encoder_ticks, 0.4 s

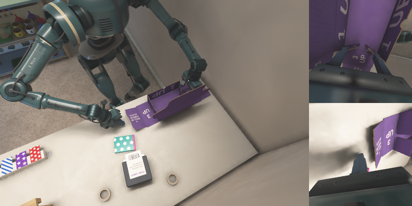R joints 24 71 -59 110 71 -37 54, 395 -272 24, 33 41 -85, 28 82 50, 0. L joints 52 15 -47 69 49 -98 -73, 543 109 85, -2 -11 -99, -94 33 -2, 78. Torso joints 391. Base. Camera 736 -440 915, -29 38 -88, 74 67 4
2326,2861,1382,3304,2860,1631,2666,0,2639,2213,1515,2835,2611,932,1215,78,391,0,0,2048

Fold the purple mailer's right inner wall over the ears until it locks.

2328,2856,1380,3305,2854,1625,2674,0,2636,2206,1508,2809,2607,941,1207,79,390,0,0,2048
